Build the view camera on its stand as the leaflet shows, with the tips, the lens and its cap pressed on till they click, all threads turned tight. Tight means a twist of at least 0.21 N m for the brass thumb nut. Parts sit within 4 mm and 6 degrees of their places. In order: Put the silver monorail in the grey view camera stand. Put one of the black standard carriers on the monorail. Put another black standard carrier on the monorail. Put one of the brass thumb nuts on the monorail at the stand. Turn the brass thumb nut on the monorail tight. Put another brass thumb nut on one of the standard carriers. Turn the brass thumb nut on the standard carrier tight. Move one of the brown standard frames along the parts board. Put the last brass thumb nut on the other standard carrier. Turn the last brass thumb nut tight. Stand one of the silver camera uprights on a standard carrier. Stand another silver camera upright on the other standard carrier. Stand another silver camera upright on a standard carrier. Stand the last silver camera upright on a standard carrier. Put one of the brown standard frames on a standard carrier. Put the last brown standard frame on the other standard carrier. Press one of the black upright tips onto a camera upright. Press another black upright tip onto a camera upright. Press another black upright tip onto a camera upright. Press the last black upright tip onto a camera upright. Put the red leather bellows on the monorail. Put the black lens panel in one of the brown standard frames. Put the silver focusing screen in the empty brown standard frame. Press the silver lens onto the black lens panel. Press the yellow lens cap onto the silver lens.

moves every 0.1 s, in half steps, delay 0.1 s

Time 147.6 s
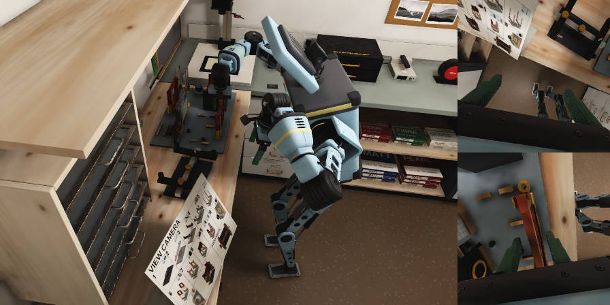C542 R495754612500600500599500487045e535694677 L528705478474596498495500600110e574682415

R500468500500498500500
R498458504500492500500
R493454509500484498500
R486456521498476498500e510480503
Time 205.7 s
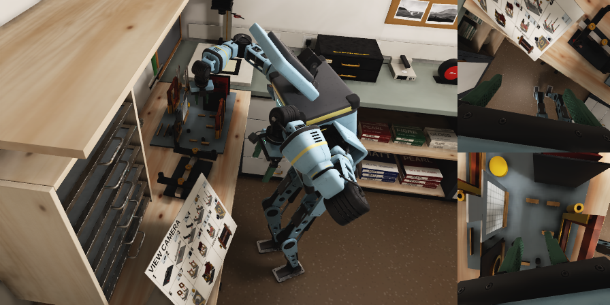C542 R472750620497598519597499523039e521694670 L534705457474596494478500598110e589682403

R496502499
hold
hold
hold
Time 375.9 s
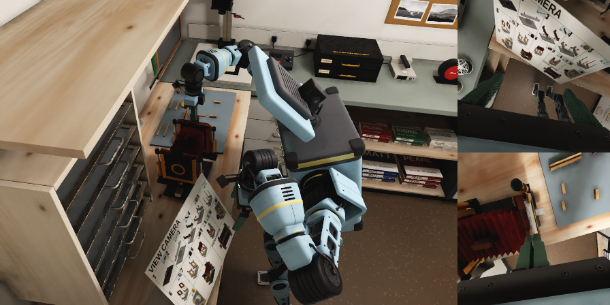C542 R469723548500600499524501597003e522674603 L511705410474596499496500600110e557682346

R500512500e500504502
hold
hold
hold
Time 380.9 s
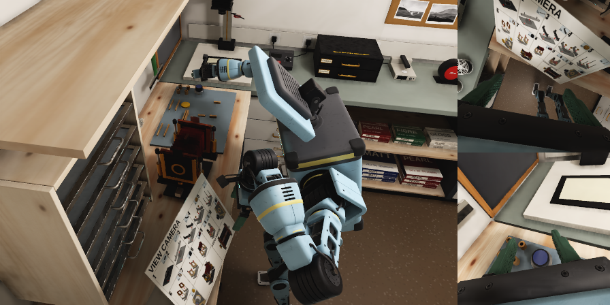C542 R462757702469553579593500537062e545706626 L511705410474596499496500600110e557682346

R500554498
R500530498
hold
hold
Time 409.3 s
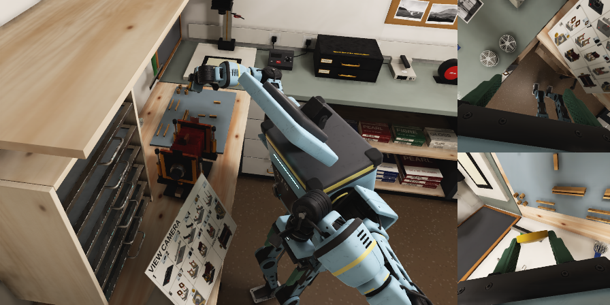C542 R461723619464566566488567427051e553702604 L540705368476596489461500592110e605682325

R534470406505480469500e490432493
R534476401505480469500e484438492
R535478400504480471500e476442489
R535478400504482471500e470446488
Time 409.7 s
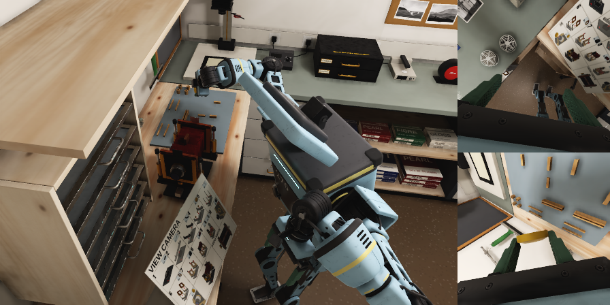C542 R469717597469570565516571431051e551688603 L540705368476596489461500592110e605682325

R534482397504482473500e461448484
R532482396503482475500e454450481
R533484400502482477500e450454479
R533488403501484478500e446450473
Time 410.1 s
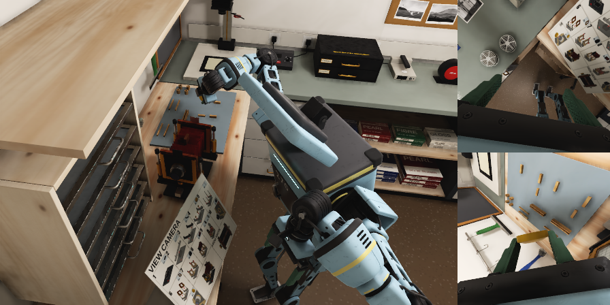C542 R475713578473573563536568437051e544680600 L540705368476596489461500592110e604682325

R532490407501486478500e452434465
R531494409501486478500e465410447
R533494403500484480500e480382423
R535492395498484479500e482384410
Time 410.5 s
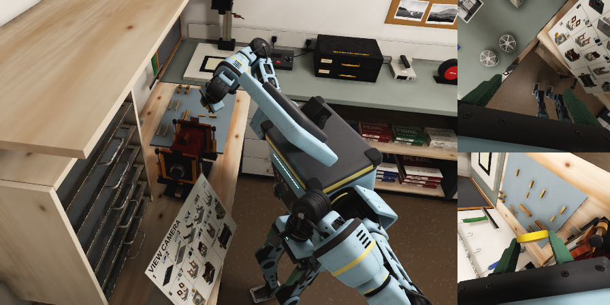C542 R483711557478575562555562444051e534665591 L540705368476596489461500592110e604682325

R537492391498484479500e472408408
R534496392498484479500e461434412
R533496394498484481500e446460422
R534498392498486481500e428480427
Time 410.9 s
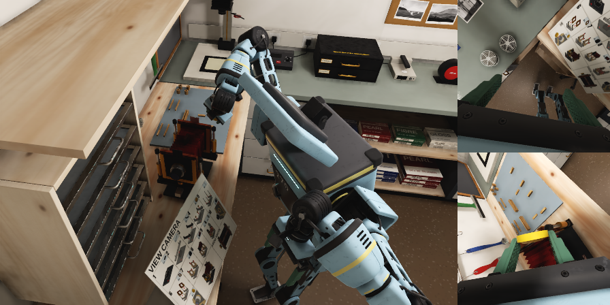C542 R492709531481578560573552455051e525642567 L540705368476596489461500592110e605682325

R533500394498486481500e422490425
R532500398498486481500e426498422
R530500410498490486500e436504429
R524502429497492488500e448510441
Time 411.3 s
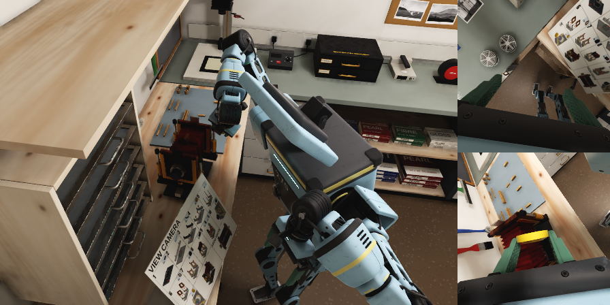C542 R499709509485580558584541464051e509641551 L540705368476596489461500592110e605682325

R512500459e470508469
hold
hold
hold
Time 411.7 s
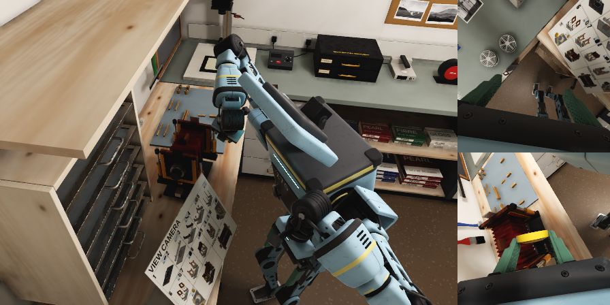C542 R501709504487581557586538465051e505642547 L540705368476596489461500592110e605682325

hold
hold
R498500499
R498500499
hold
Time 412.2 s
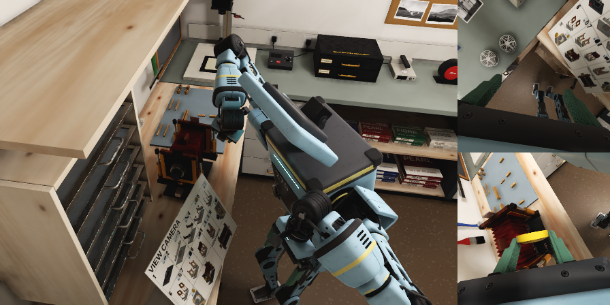C542 R501709504487581557585538465051e505642547 L540705368476596490461500592110e605682325

hold
B500500502
B500500513
B500499530
B500498544
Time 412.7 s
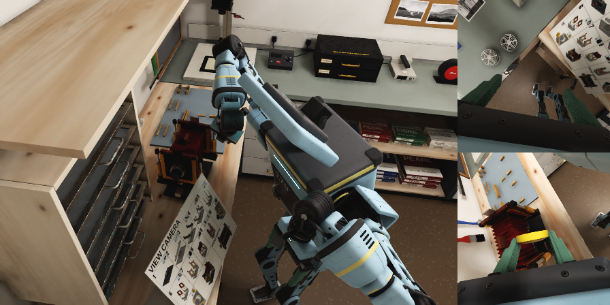C542 R499709500484581556587538469051e502642543 L544705366476596488457500590110e611682326

B500498550
B500499545
B500499530
B500500511
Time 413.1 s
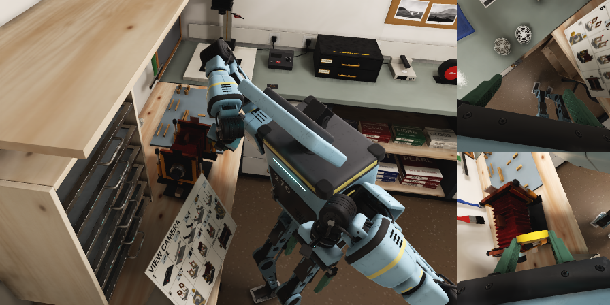C542 R495709490477581554590538480051e492642532 L557705362478596486446500584110e628682331

hold
hold
hold
hold
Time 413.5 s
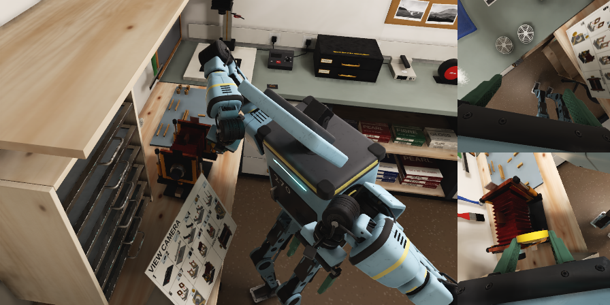C542 R495709489477581554590538480051e492642532 L557705362478596486446500584110e628682331

R475502487
R447506471
R427512462
R417516458e464526468
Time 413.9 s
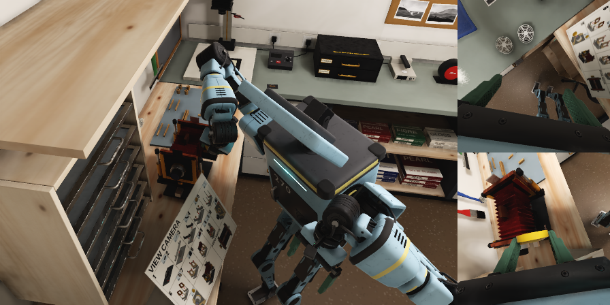C542 R486710484478581554590538480051e488644528 L557705362478596486446500584110e628682330

R413526457e455538467
R412536462e452548467
R417550469e454552468
R423564474e457552471
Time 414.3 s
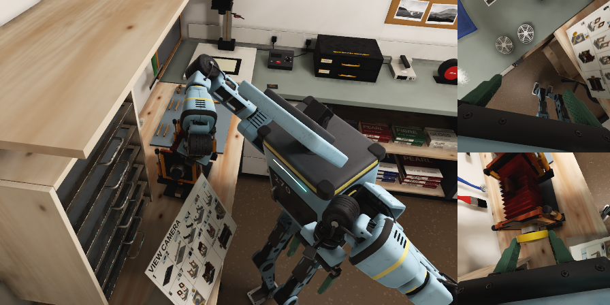C542 R467718476478581554590538480051e478654521 L557705362478596486446500584110e628682330

R434576483e463550477
R446586494e467550485
R460586502e465560495
R473580508e468560505
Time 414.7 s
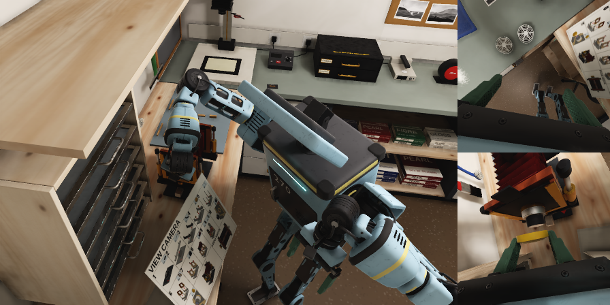C542 R455734474478581554590538480051e472662517 L557705362478596486446500584110e628682330

R485566511e479542505
R493554510
R497526505
hold
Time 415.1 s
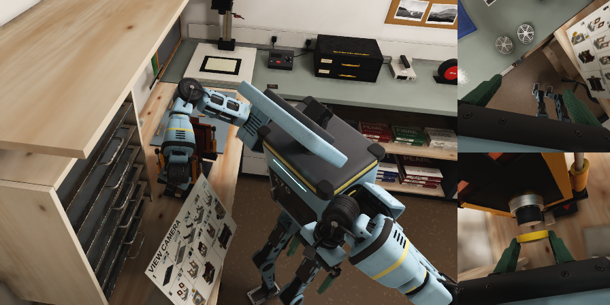C542 R452747476478581554590538480051e467673518 L557705362478596485446500584110e628682330

R500500500
hold
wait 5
R502500508
R503498514
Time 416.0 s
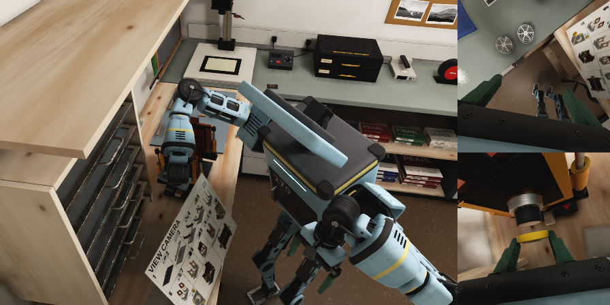C542 R452747476478581554590538480051e467672518 L557705362478596486446500584110e628682330

R503498517
R503500517
R504500515
R504500515
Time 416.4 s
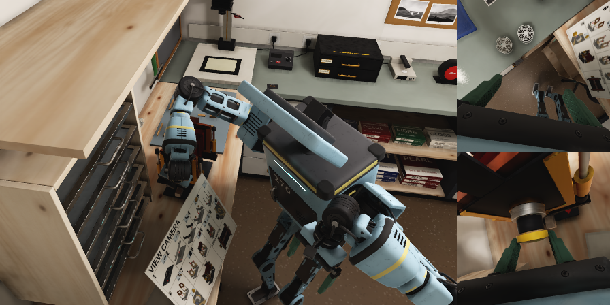C542 R453747480477581554590538480051e468672522 L557705362478596486446500584110e628682330

R503500509
hold
hold
R502500508
R505498518
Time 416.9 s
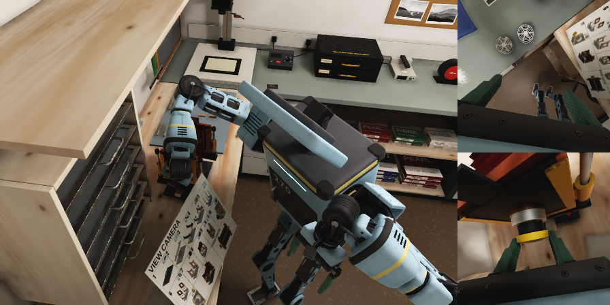C542 R453747481478581554590538480051e468672523 L557705362478596486446500584110e628682330

R506498523
R506500523
R505504521
hold
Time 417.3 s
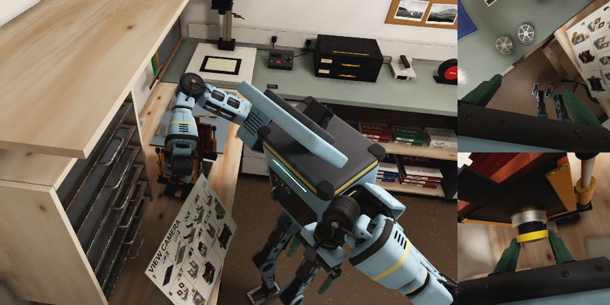C542 R454746484477582552590539480051e468672527 L557705362478596486446500584110e628682330

hold
R504504522
R506504526
hold
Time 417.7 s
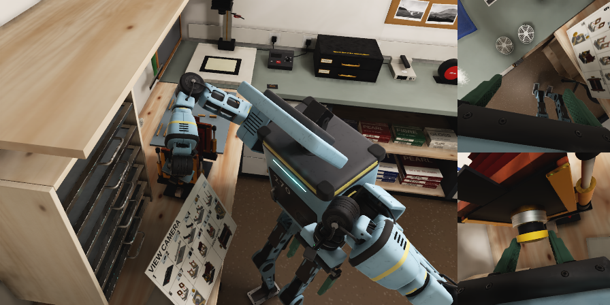C542 R454746484476582552590539479051e469672528 L557706361478597486446500584110e628682330

hold
R504506515
R502506504
R502506504
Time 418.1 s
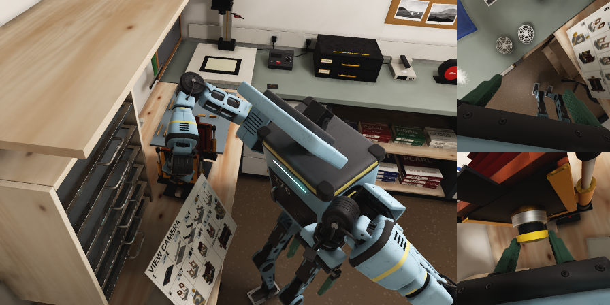C542 R454746484476582552590539480051e468671526 L557705362478596486446500584110e628682330

hold
R503504507
hold
hold
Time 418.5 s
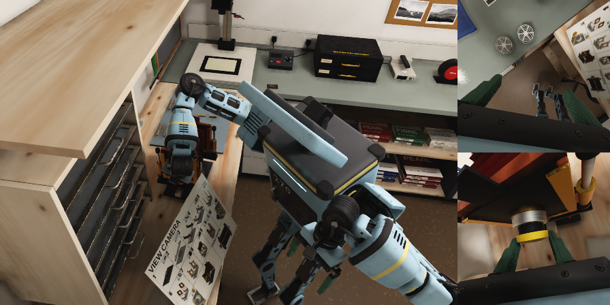C542 R454746484477581553590539480051e468672526 L557705362478596486446500584110e628682330

R501504503
R499504497
R498504492
R497504483
R497502486
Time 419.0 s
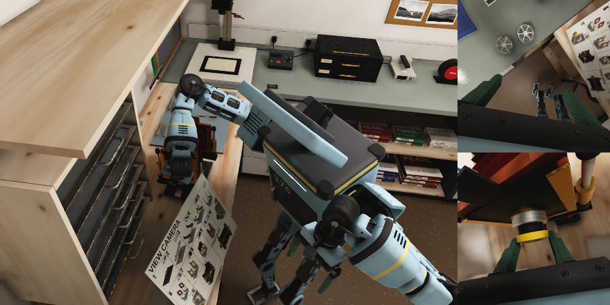C542 R453747482477581555590539480051e468672523 L557705362478596486446500584110e628682330

hold
hold
R501500503
R502500508
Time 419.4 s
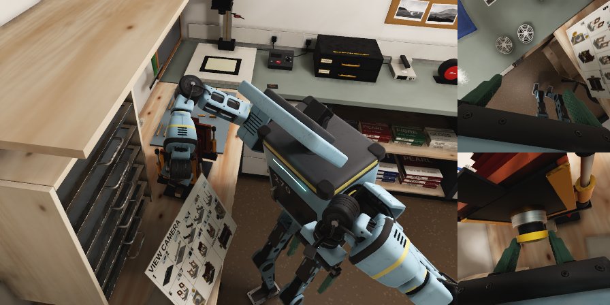C542 R453747482477581555590539480051e468672522 L557705362478596485446500584110e628682330

R502500508
hold
hold
hold
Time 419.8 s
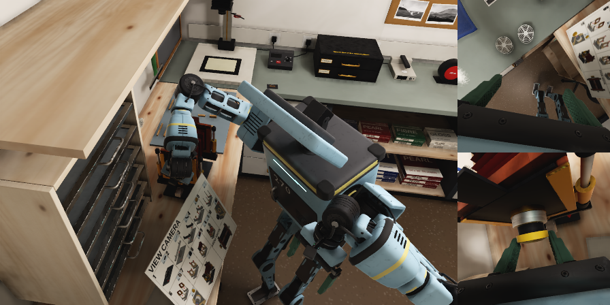C542 R453747483477581554590539480051e468672524 L557705362478596486446500584110e628682330

R501502503500500500519
hold
hold
hold
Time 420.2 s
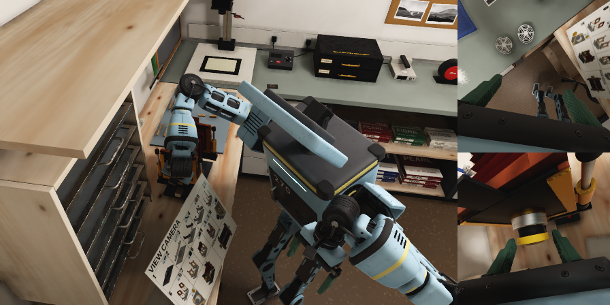C542 R454747483477581554590539480070e468672525 L557705362478596486446500584110e628682330

R502492494
R506480485
R508464478e504488491
R508452478
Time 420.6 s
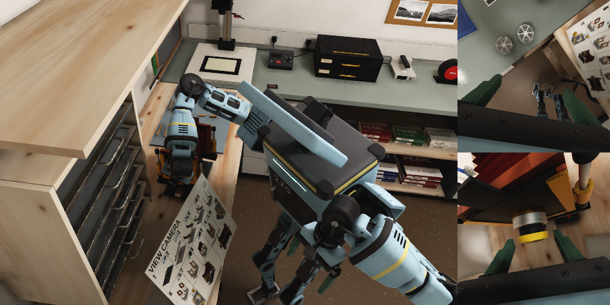C542 R454744481477581554590539480070e469670523 L557705362478596486446500584110e628682330

R507438486
R503420495
R499408502
R498406503
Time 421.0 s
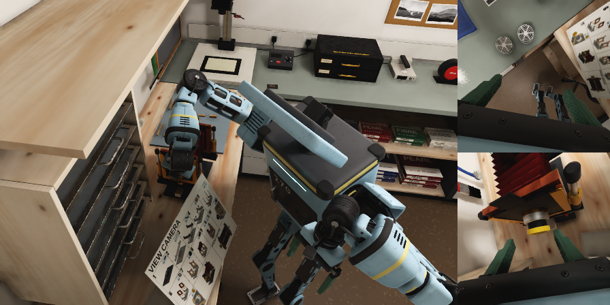C542 R456728479477581553590538480070e473663525 L557705362478596486446500584110e628682330

R501414503e518474512
R500428500
R500452500
R500478500
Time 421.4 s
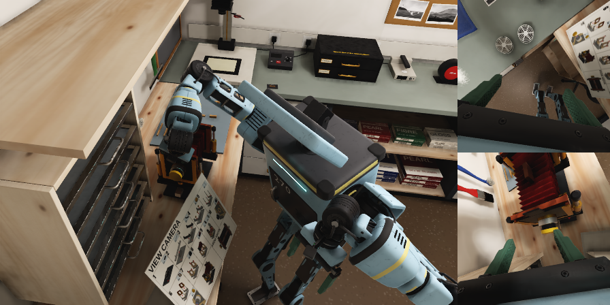C542 R456711479477582553590538480070e476658526 L557705362478596486446500584110e628682330

hold
hold
hold
hold
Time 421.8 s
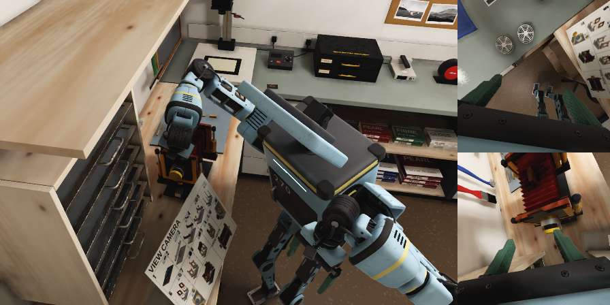C542 R456709479477581553590538480070e477657526 L557705362478596486446500584110e628682330

hold
hold
hold
hold
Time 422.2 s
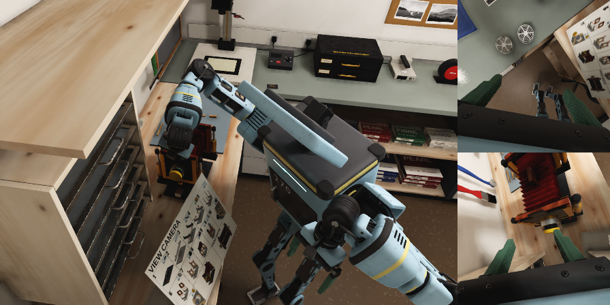C542 R456709479477581554590538480070e476657526 L557705362478596486446500584110e628682330

hold
hold
hold
hold
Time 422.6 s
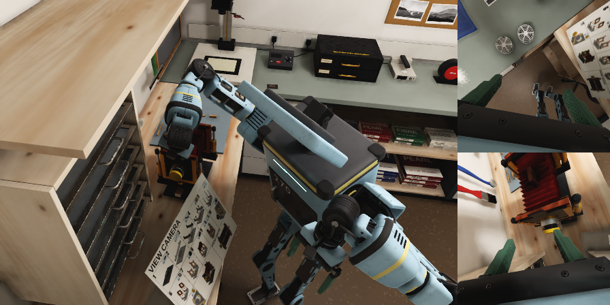C542 R456710479477581554590538480070e476657526 L557705362478596486446500584110e628682330

done
